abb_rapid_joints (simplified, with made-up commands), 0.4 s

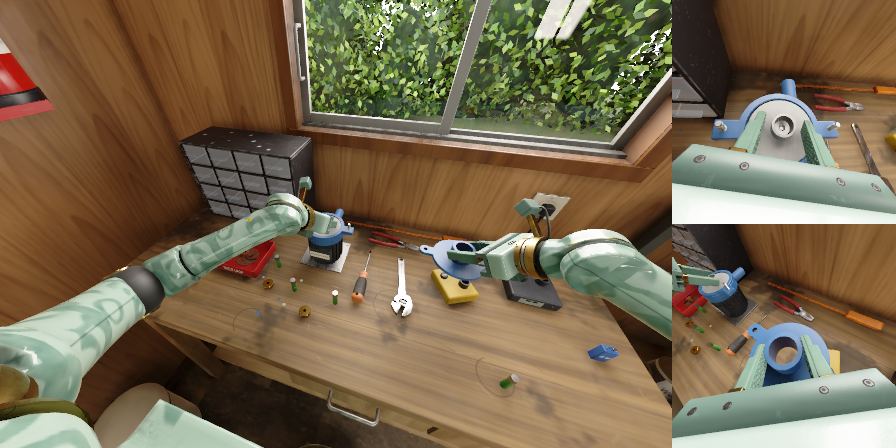R joints 59 52 -59 112 79 -56 -157, 536 -146 200, 54 56 -63, 72 -69 0, 46. L joints 45 40 -47 104 48 -73 -121, 600 203 147, 75 -16 -65, -20 -98 1, 50. Torso joints 391. Base. Head 17 41. Camera 129 24 576, 72 22 -66, 29 -96 0
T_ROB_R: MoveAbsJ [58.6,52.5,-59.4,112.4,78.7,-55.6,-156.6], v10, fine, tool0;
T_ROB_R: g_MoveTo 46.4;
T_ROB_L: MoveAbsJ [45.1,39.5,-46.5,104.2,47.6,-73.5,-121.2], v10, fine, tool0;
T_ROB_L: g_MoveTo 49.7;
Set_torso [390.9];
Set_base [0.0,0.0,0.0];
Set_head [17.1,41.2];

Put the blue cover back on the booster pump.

T_ROB_R: MoveAbsJ [59.3,50.0,-60.0,112.0,76.9,-57.0,-154.1], v40, fine, tool0;
T_ROB_R: g_MoveTo 30.0;
T_ROB_L: MoveAbsJ [48.7,40.7,-45.6,107.9,55.1,-84.3,-115.6], v100, fine, tool0;
